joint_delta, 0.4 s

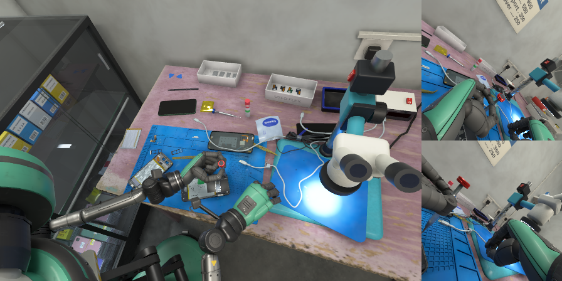R joints 28 13 -63 97 -42 -54 68, 514 85 49, 61 10 -79, 76 24 61, 0, tips 13 39 123, 22 48 125, 4 50 125, -12 51 122, -28 53 109. L joints -27 10 -2 120 123 4 -30, 448 188 84, 75 -64 -13, -65 -76 0, 0, tips 18 -37 106, 19 -53 108, 6 -46 62, -10 -43 56, -22 -42 51. Torso joints 246. Camera 362 -77 694, 13 52 -84, 88 -45 -15

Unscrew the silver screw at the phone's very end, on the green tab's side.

R500499500499500500500501t501503500i500502500m500500500r500500500l500501500 L503572490511535512521501t501486493i503516488m500500501r500500500l500500500
